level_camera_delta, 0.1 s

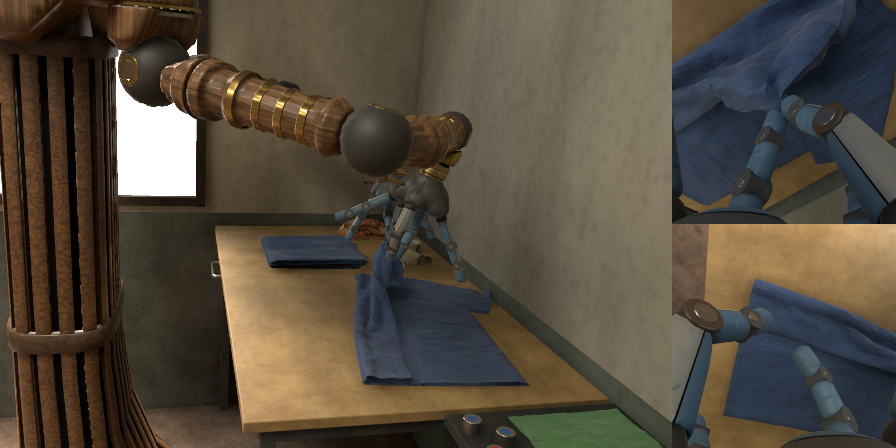R 155 405 1288, -34 94 -7, 35 19 92, 35, tips 0 -28 179, 146 0 157, 0 27 179, -146 0 157. L 190 492 1727, 0 100 0, -22 0 97, 0, tips 0 10 182, 121 0 175, 0 -8 183, -121 0 175. Base. Camera 1484, 2 26 97, 100 -7 0

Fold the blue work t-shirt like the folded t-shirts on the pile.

R500500500500500500499t500500500i500500500m500500500r500500500 L480488498500500501501t500462472i500500500m500555456r500500500 B500500500
